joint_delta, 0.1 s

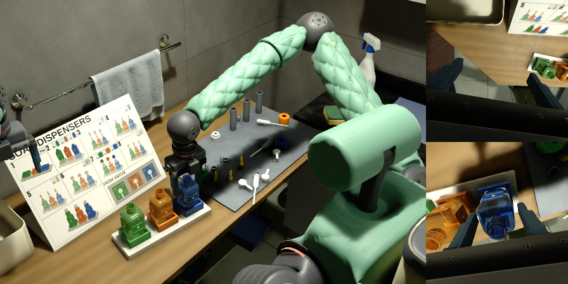R joints 120 15 -104 118 -66 73 -86, 534 135 923, 0 0 -100, 1 -100 0, 68. L joints 137 76 -106 105 -71 115 -148, 598 557 1137, 0 0 -100, 0 -100 0, 110. Torso joints 460. Camera -268 643 1776, 64 -48 -59, -60 -80 -1

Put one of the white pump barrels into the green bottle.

R502502503500503503499500
